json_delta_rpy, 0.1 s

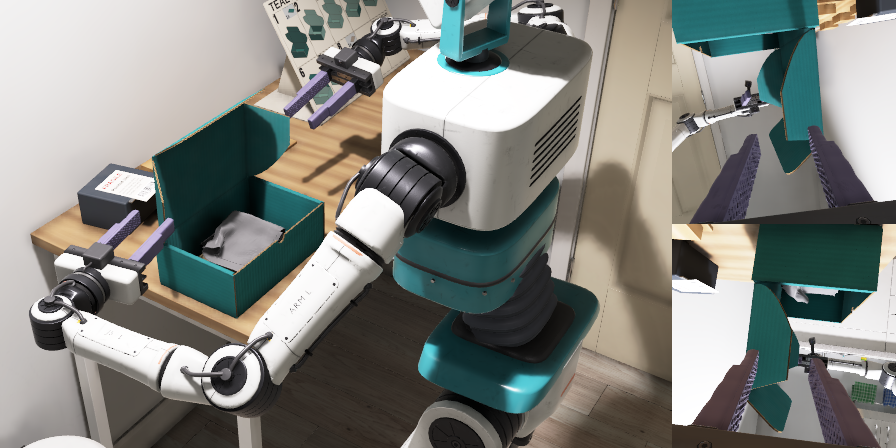R 489 -175 210, 16 94 -31, -99 17 0, 53. L 486 256 213, 19 -98 0, 98 19 0, 51. Base. Camera -460 1179 1106, 45 -69 -57, -84 -54 0

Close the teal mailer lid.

{"right": {"position": {"x": 7.3, "y": 0.6, "z": 3.4}, "rotation": {"roll": 2.7, "pitch": -0.3, "yaw": 1.8}}, "left": {"position": {"x": 9.8, "y": -1.1, "z": 3.3}, "rotation": {"roll": -0.1, "pitch": 0.0, "yaw": -2.7}}}
